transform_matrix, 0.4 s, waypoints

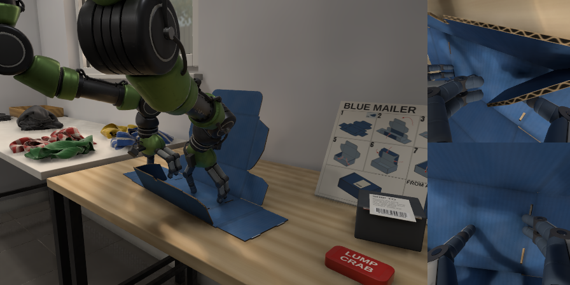R 452 -34 21, 24 0 -97, 8 -100 3, 80, tips 0 -49 146, 12 47 147, -12 48 146. L 426 98 33, 13 -49 -86, 4 87 -49, 45, tips 0 32 130, 12 -30 131, -12 -31 130. Base. Camera -135 -561 330, 74 64 -21, 65 -76 1
right matrix: 0.966 0.083 0.244 0.452 0.087 -0.996 -0.004 -0.034 0.242 0.025 -0.970 0.021; gripper: 0.080; thumb: 0.000 -0.049 0.146; index: 0.012 0.047 0.147; middle: -0.012 0.048 0.146
left matrix: -0.991 0.040 0.127 0.426 -0.027 0.872 -0.489 0.098 -0.130 -0.488 -0.863 0.033; gripper: 0.045; thumb: 0.000 0.032 0.130; index: 0.012 -0.030 0.131; middle: -0.012 -0.031 0.130
base: 0.000 0.000 0.000

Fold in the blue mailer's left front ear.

right matrix: 0.967 0.084 0.240 0.449 0.090 -0.996 -0.016 -0.039 0.238 0.037 -0.971 0.008; gripper: 0.102; thumb: 0.000 -0.055 0.145; index: 0.012 0.048 0.146; middle: -0.012 0.078 0.141
left matrix: -0.986 0.152 0.067 0.409 0.091 0.830 -0.550 0.082 -0.139 -0.536 -0.833 0.032
